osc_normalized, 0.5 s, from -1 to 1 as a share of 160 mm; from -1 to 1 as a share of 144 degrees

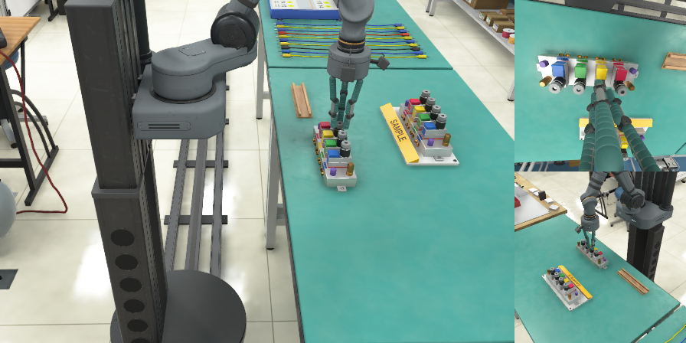R 452 58 101, 0 0 -100, -74 67 0, 21. Base. Camera 165 -1079 759, 5 81 -58, 100 -5 3

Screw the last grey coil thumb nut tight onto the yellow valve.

[0.001, 0.005, 0.000, 0.000, 0.002, -0.245, 0.74, 0.000, 0.000, 0.000]
